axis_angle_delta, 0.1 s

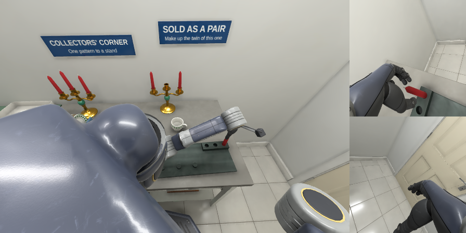R 398 -339 192, 0 0 -100, 100 0 0, 96, tips 15 -12 123, 21 106 124, 4 106 125, -13 107 122, -28 104 102. L 532 225 128, -1 0 -100, -93 -37 0, 39, tips 14 -20 125, 23 -74 126, 7 -74 125, -10 -40 66, -21 -39 60. Base. Head 55 46. Camera 80 67 664, 39 57 -72, 82 -57 0

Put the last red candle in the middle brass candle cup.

right position: 0.0 0.0 0.0; rotation: 0.29 -0.96 0.01 0.1
left position: 0.0 0.0 -1.3; rotation: -0.29 -0.86 0.42 0.1; gripper: 3.9; thumb: 0.0 0.0 0.0; index: 0.0 -0.1 0.0; middle: 0.0 0.0 0.0; ring: 0.0 0.0 0.0; little: 0.0 0.0 0.0
